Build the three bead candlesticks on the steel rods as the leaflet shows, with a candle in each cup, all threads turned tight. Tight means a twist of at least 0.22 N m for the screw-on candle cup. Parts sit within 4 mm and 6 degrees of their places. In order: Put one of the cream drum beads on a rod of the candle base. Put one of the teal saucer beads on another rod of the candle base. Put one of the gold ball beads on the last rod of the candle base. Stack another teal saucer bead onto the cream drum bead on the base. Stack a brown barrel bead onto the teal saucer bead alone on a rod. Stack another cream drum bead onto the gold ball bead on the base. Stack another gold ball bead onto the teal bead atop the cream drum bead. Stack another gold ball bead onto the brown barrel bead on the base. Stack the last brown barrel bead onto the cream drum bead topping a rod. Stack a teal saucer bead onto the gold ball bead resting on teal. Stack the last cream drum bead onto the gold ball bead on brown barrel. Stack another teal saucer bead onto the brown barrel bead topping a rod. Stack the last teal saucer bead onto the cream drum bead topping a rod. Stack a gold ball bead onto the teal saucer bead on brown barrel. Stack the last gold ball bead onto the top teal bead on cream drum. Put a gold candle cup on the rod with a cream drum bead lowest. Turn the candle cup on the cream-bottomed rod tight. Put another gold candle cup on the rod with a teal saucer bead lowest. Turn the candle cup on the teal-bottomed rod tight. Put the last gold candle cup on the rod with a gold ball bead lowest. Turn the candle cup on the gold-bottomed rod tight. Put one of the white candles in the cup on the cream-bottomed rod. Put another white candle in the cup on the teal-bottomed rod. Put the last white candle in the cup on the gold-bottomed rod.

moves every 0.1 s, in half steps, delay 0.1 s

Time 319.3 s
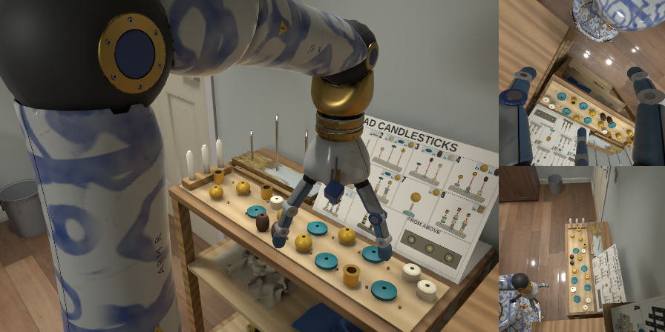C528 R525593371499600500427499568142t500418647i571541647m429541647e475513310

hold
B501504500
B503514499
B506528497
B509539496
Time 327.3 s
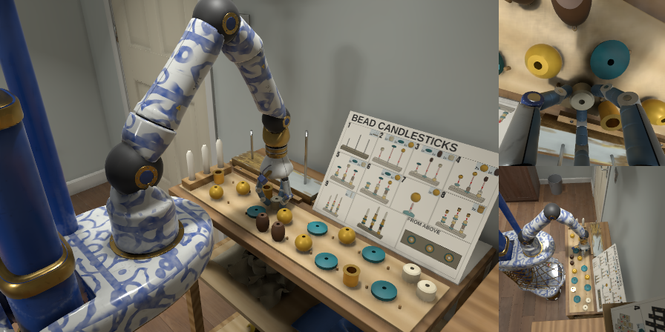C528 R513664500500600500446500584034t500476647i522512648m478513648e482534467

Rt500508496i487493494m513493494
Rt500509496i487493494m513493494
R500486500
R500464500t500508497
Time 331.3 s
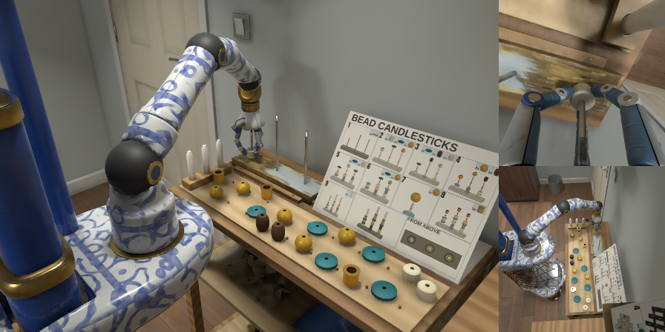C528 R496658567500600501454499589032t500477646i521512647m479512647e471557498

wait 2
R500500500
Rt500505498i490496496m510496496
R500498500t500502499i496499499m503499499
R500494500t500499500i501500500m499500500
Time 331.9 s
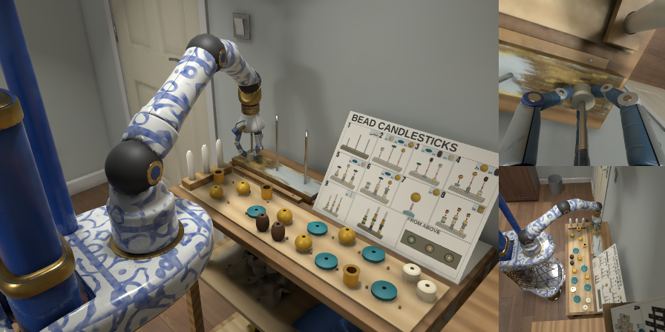C528 R496659567500600501454499589032t500477646i521512647m479513647e472558498

R500474500t500499500i501501500m499501500
R500448500t500498500i501501500m499501500
R500420500t500498500i502501500m498501500
R499404497500502500500t500498500
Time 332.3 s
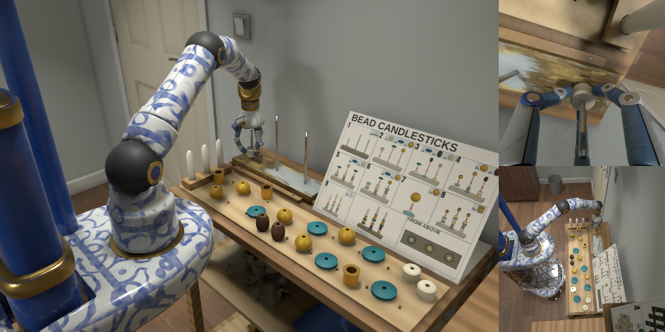C528 R496654567500600501454499589036t500475646i523513647m477514647e471556497

R496404494499508502500t500492500i506504500m494503500
R492418488499514502500t500487500i510506499m490506499
R490444473499516502500t500487500i511506499m489506499
R491468454498516499500m492504500e479454468
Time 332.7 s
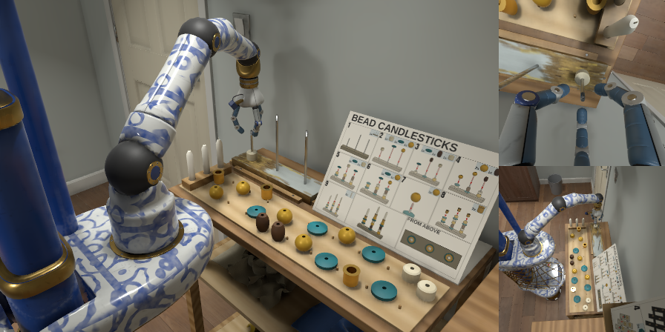C528 R495635566500600501459498591049t500467646i528516647m472516647e469547492

R493494430497522501500i504502500e477448459
R493512411499528502500
R497524397499532502500
R501528393497534501500
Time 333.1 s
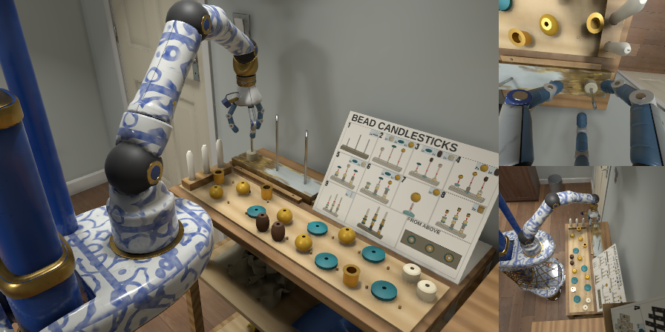C528 R493633552500600501474499596065t500459646i535520646m465520647e464536483

R503532393497536501500
R504532396497536501500
R506532392497536501500
R507534395499536502500
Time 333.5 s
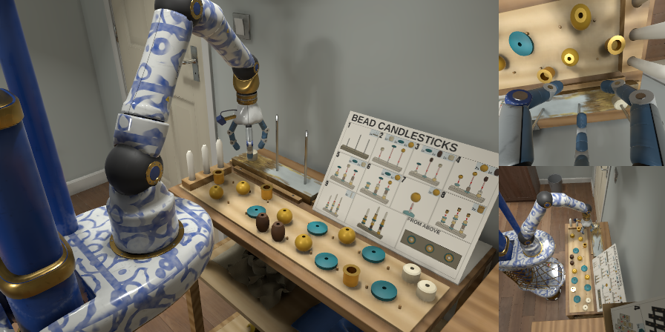C528 R494639530500600501499499600066t500459646i535520647m464520647e462528472

R509534396499536502500
R510534397497532501500
R511536399497528501500
R510536408498526499500
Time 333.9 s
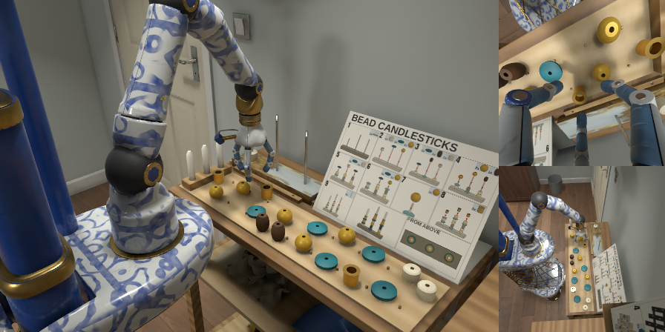C528 R496647505499600501526500596066t500459646i535520647m464520647e462523463

R507532428498520499500
R504526453498512499500
R504514478
R502504492
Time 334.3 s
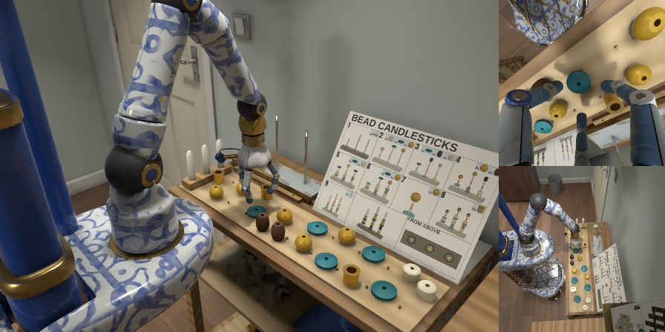C528 R497653493500600500538500592066t500459646i535520647m464520647e464523461

hold
hold
hold
hold
R500520500
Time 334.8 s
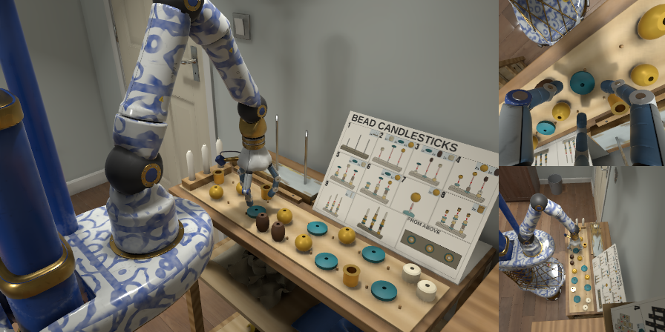C528 R498654492500600500538500592066t500459646i535520647m464520647e464523461

R501540503t500502500i498499500m503499500
R501548503i497499500
R500544500t500505499i493496498m508496498
R498538499502502501500t500500501i499500500m501499500
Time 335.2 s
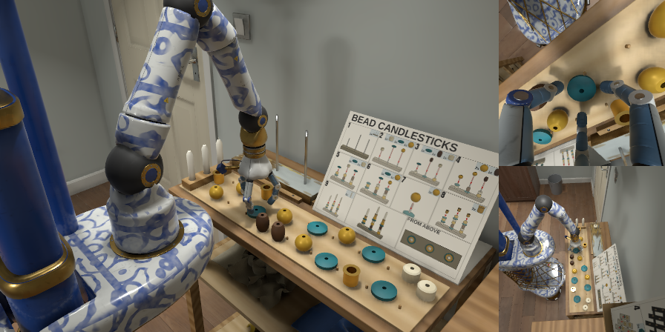C528 R498662492500600500538501592060t500462646i533519646m468519647e470528467

R500530500t500504499i496498499m504497499
R500516500t500501501i501500501m498501501
Rt500501500
R500500500
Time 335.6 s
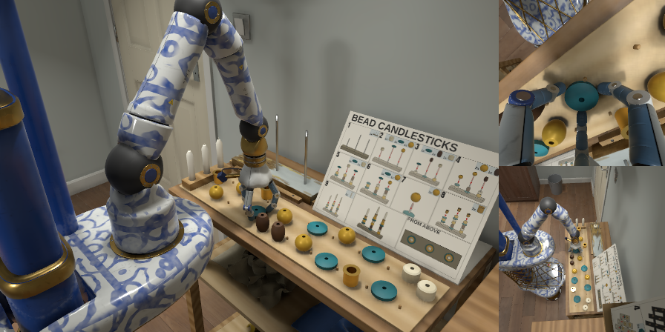C528 R498667492499600500539500592056t500464647i531518646m469518647e472530469

Rt500503500i498499500m503499500
Rt500505500i496498500m505497500
Rt500505500i496498500
Rt500505500i496498500m504497500
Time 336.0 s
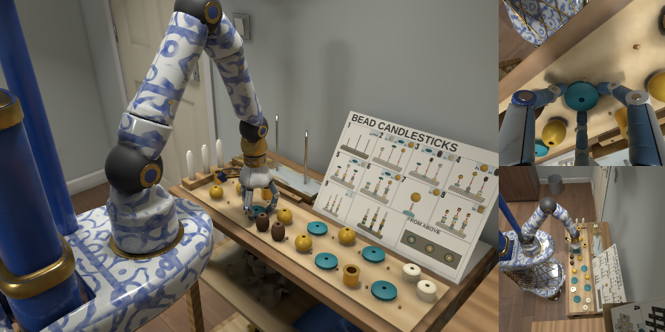C528 R498667492499600500539500592051t500467647i529517646m471517647e473530469

Rt500499500i496498500m500500499
Rt500503499i496498499m505497498
Rt500507498i493496498m509494497
Rt500511497i490494496m513492496
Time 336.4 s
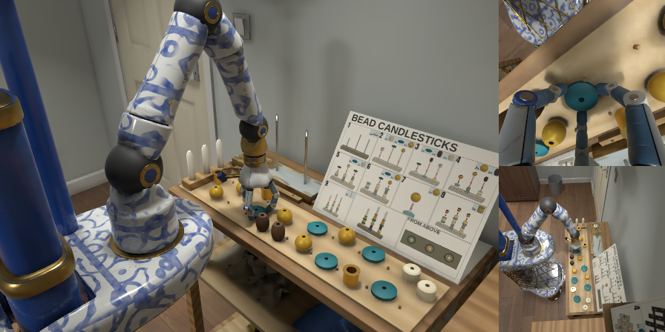C528 R498667492499600500539500592049t500467647i528516647m471517646e473530469

R500496500m512493496
R501478503500498500500
R505456509500494500500
R514434526500486500500
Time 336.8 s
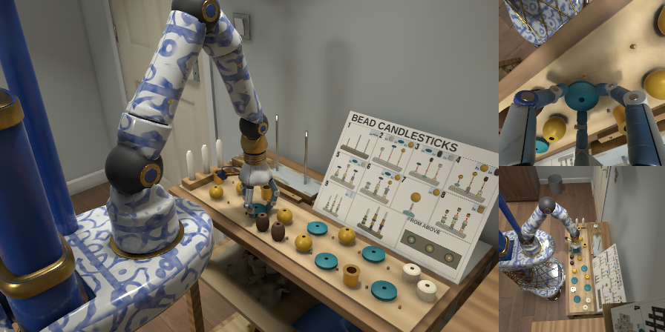C528 R498664493499600500538500592047t500468647i527516646m472516646e472529468

R523420546500478500500
R529412560500470500500
R530410564500466500500
R530412569500462500500
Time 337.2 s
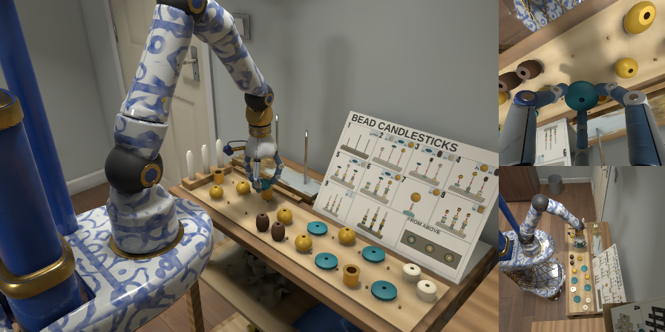C528 R503647502499600501522500598047t500468647i527516646m472516646e466524463

R527412570500462500500
R526414572499460502500
R526414572500460500500
R525416574500460500500
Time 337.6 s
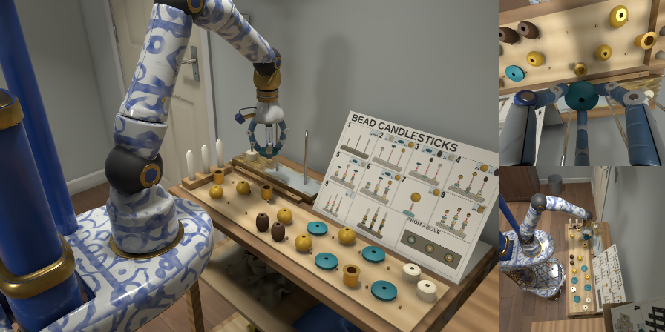C528 R508629517499600500494500600047t500468647i527516646m472516646e465523462

R524416577500460500500m511492497
R522418581500462500500
R522422581500466500500
R517434572500472500500
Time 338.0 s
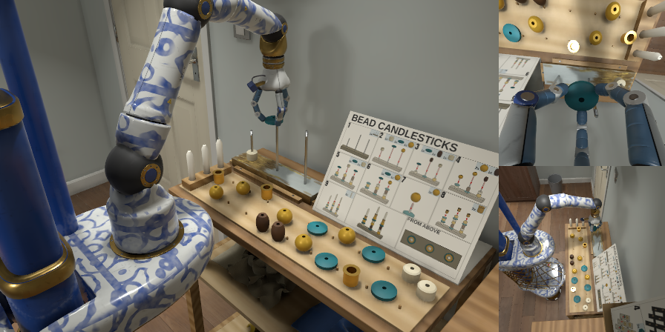C528 R513611533499600500467500594047t500468647i527516646m472516647e468527467

R513450563502478501500
R508472544502486501500
R505488527
R501498512501498498500
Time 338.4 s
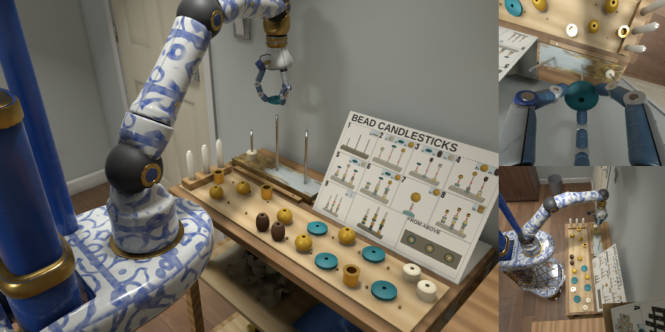C528 R516602544498600500454499589047t500468647i527516646m472516647e473534476

R500500504
hold
R500500500
R500504500t500508497i492495497m509492496
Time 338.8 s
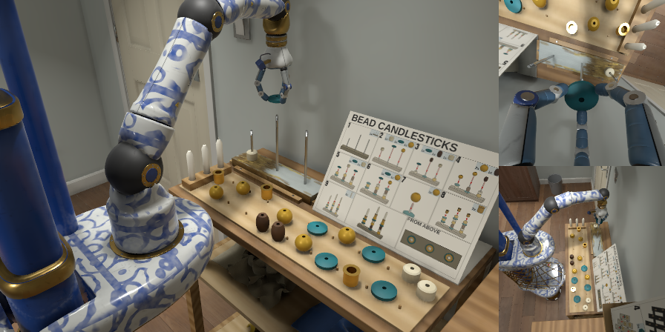C528 R516602545499600500454500589047t500468647i527516646m472516647e473535476

R500522500t500507498i494496498m507494497
R501542498501500498500t500505499i496497499m506495498
R501548498i497498499m505496498
R501542498t500504499m504496499
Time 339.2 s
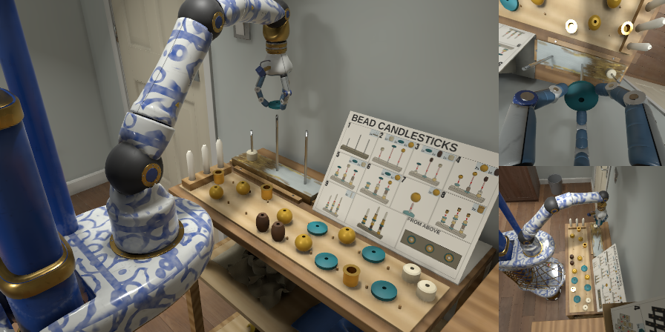C528 R516609545500600500454500589048t500467647i527516646m472516647e473535476

R501534498501500498500i498499500m504497499
R500528500
R498526499501500494500t500504499i499499500m503497499
R500528500500500487500t500503499e477494507
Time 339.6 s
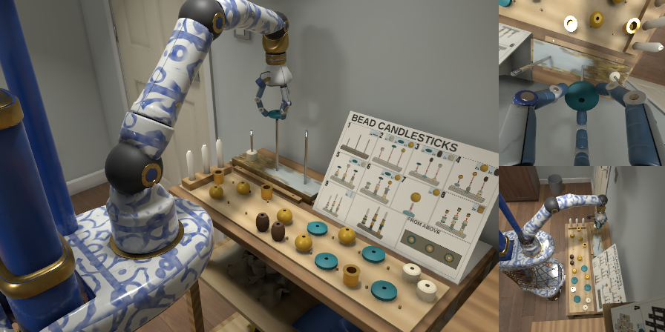C528 R516615545501600501454500589049t500468647i528516647m471516647e473535476

R498530499498500475500m503497499e464486507
R496532500498500466500
R497534501499500460500i496498499m504499499
R499534502497500459500t500501500i497499499m503499499
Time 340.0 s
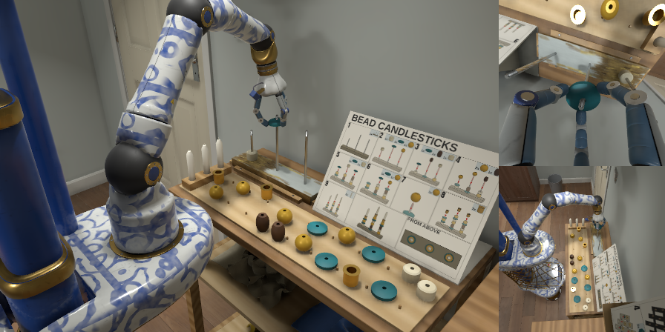C528 R516622544524597500455511589049t500469646i530517647m472515647e465532478

R500536500497500459500t500501500i498499500m501500500
R498536499497500459500t500499500i502501500m498500500
R498534499498500462500t500498500i504502501m497501501
R497534501498502466500t500497500i504502500m496502500
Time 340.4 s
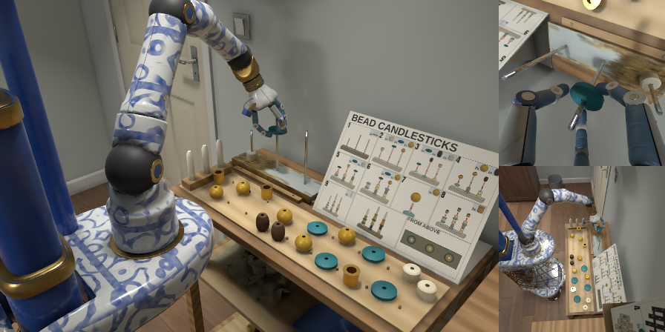C528 R517629544547588498460523588048t500469646i529516647m472515646e457532482

R499540502498500475500
R500550500500500487500
R500562500t500499500
R500568500
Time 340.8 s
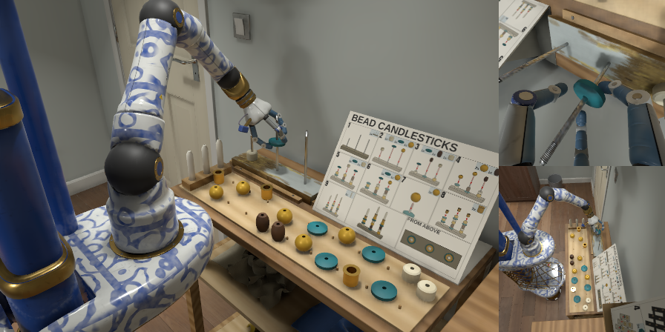C528 R517638544559581497464529589054t500467646i532518647m469517646e450536489

R500572500
R500568500
R500556500
R498542499
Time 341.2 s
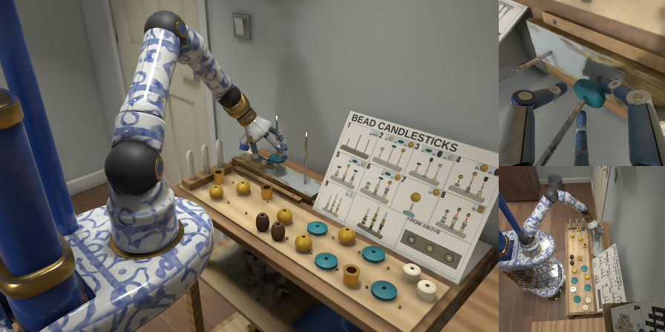C528 R517654544559580497464530589055t500466646i532518647m469517646e449546497

R499522497
R501508498
R500500500
hold
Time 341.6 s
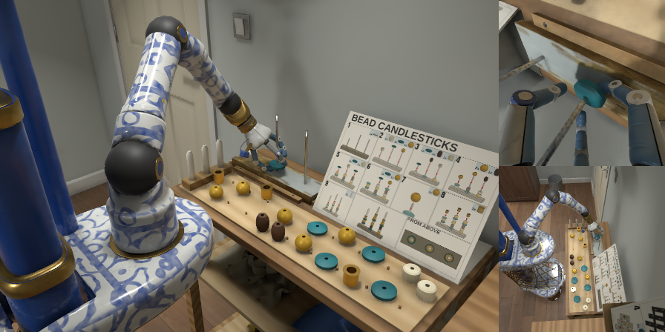C528 R517657544559580497464530589055t500466646i532518647m469517646e449547498

hold
hold
R482494501
R462488500
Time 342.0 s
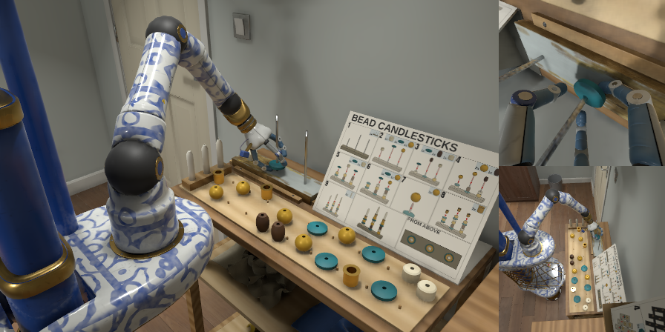C528 R517657544559581497464530589055t500466646i533518647m469517646e449547498

R453480498499502506500
R452474493502504514500t500499500m499501500
R452474480504506524500t500498500i499500500m500501500
R449478467505508531500
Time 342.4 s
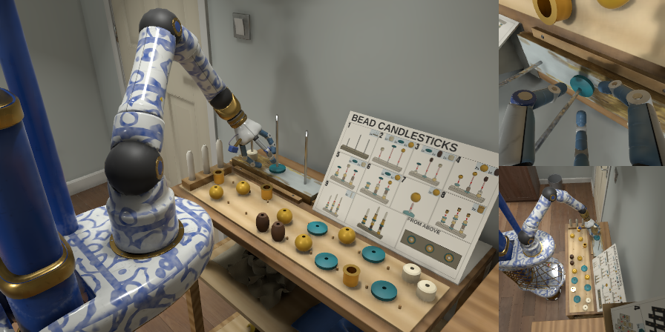C528 R506652543552585497464525590056t500465646i532518647m468517646e448540493

R453484458505508537500
R459492455506508540500
R465496451506510540500
R466500449504510539500
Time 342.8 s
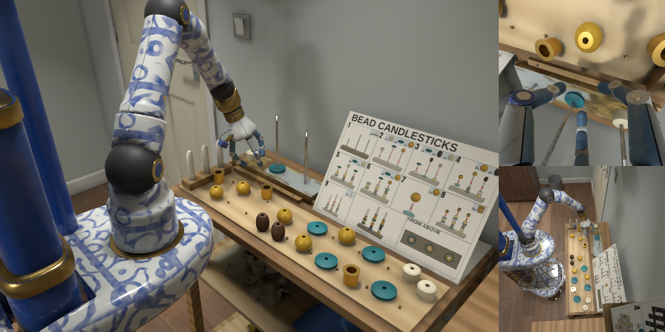C528 R497650535531595499464513592056t500464646i532518647m469518646e454533484

R467506447502510538500
R472512445503510537500
R478516452502508529500
R486516465501506522500
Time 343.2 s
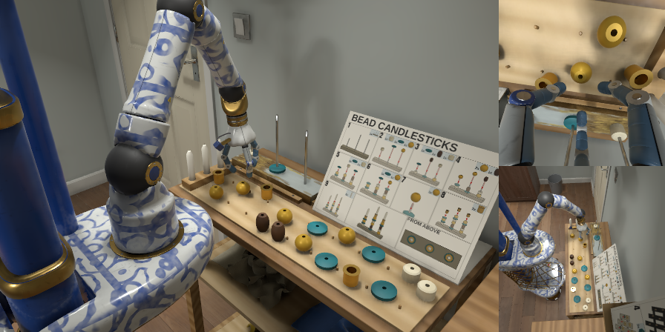C528 R490652524507600500469502595056t500464646i532518647m469518646e463529475

R491512481500502513500
hold
hold
hold
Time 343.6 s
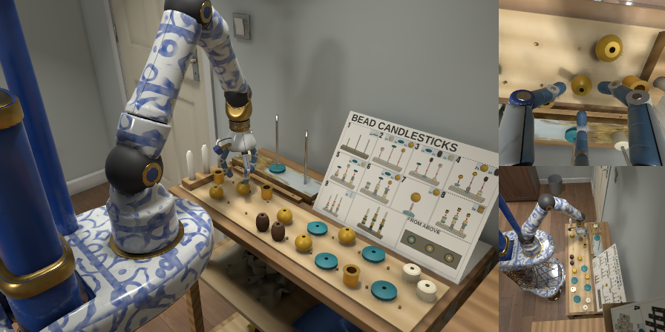C528 R488654521499600500470500595056t500464646i532518647m469518646e467529472

R502518501
R501534498t500502500i497499500m502499500
R500542500t500501500i497499499
R500538500t500505499i493496498m507497498
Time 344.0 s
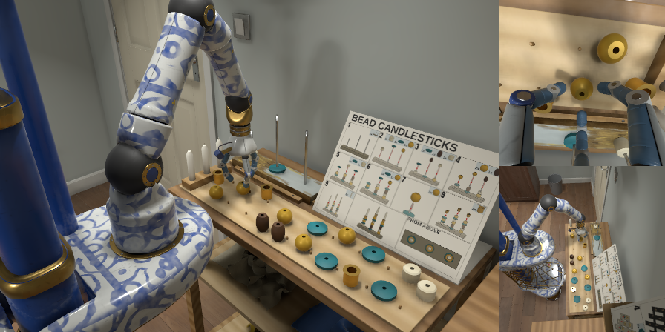C528 R488659521499600500470500595053t500465646i530517647m470517646e469532475

R500532500t500503500i498499500m503499500
R501526498i497498500m503498500
Ri501500501m499500501
R500504500t500502500i497498500m502499500
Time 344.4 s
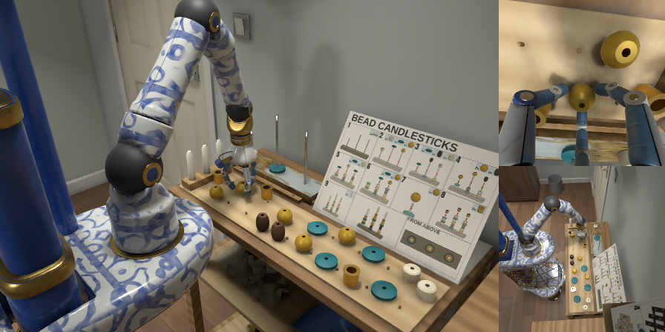C528 R488665521499600500470500595046t500468646i527515646m473515646e471535478

Rt500500501i501501500m499501500
Rt500504500i496498500m504498500
Rt500504500
Rt500505500
Rt500502500i501500500m499500500
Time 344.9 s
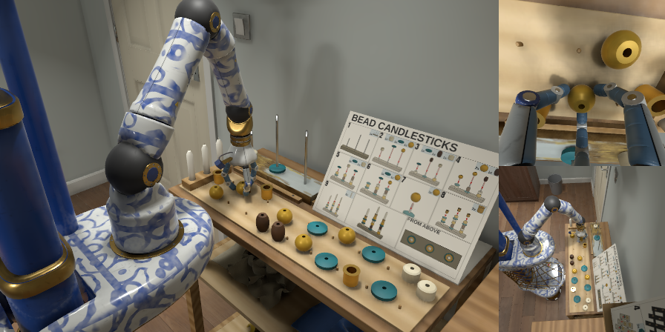C528 R488665521499600500470500595041t500472647i524514647m475514646e471535478

Rt500503499i496498499m504498499
Rt500506498i491495497m508495497
Rt500508497i488493495m512493495
hold
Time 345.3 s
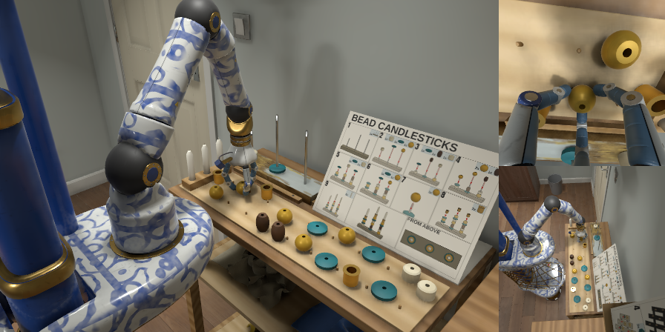C528 R488665521499600500470500595039t500473646i524514646m476514646e471535478

R503488499m511495496
R504470500i490495496
R517450501
R535436501500496500500
